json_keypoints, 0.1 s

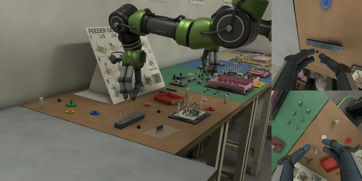R 404 -287 118, -1 0 -100, -71 71 0, 31, tips 0 -25 146, 12 23 147, -12 23 146. L 473 210 92, -19 30 -94, -3 -96 -29, 10, tips 0 14 146, 12 -13 147, -12 -13 146. Base. Camera -87 1169 391, 48 -84 -25, -86 -51 9
{"right": {"points": [404.5, -286.8, 238.1, 421.5, -305.0, 118.0, 385.5, -269.1, 118.2], "thumb": [0.0, -24.9, 145.5], "index": [11.5, 23.2, 146.8], "middle": [-11.5, 22.8, 146.3]}, "left": {"points": [496.2, 174.8, 204.6, 472.5, 196.0, 88.0, 473.5, 224.5, 96.8], "thumb": [0.0, 14.2, 145.6], "index": [11.5, -12.8, 146.6], "middle": [-11.5, -12.7, 146.4]}, "base": [0.0, 0.0, 0.000]}

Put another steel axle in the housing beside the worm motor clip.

{"right": {"points": [404.9, -287.0, 237.8, 421.9, -305.2, 117.7, 385.7, -269.1, 118.0], "thumb": [0.0, -25.1, 145.7], "index": [11.5, 23.1, 146.8], "middle": [-11.5, 22.5, 146.4]}, "left": {"points": [494.9, 174.4, 201.7, 471.2, 195.6, 85.1, 472.2, 224.0, 93.8], "thumb": [0.0, 14.8, 145.9], "index": [11.5, -12.4, 146.9], "middle": [-11.5, -11.9, 146.3]}, "base": [0.1, -0.1, 0.000]}
